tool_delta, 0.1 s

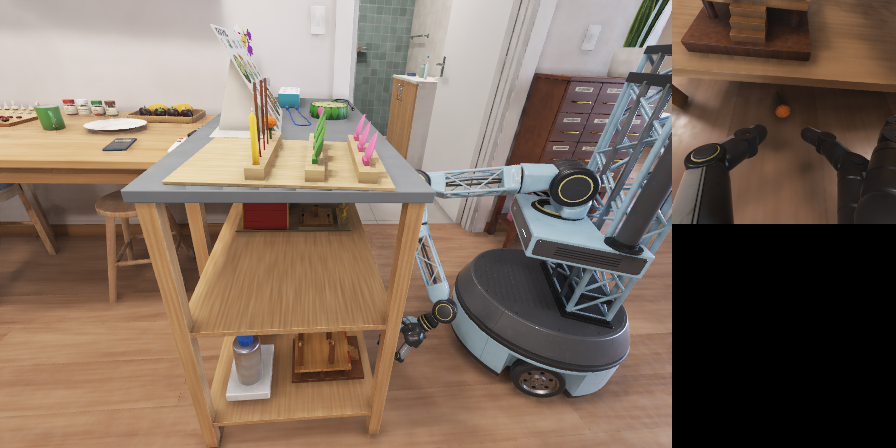R 230 981 807, -71 71 -4, -10 -3 99, 44, tips 0 -35 176, 30 125 157, 0 33 178, -30 125 157. Base. Camera 1072, 2 48 87, 100 -5 0

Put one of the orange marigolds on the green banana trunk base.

R500500508500500500499t500500500i500500500m500500500r500500500 B500500500
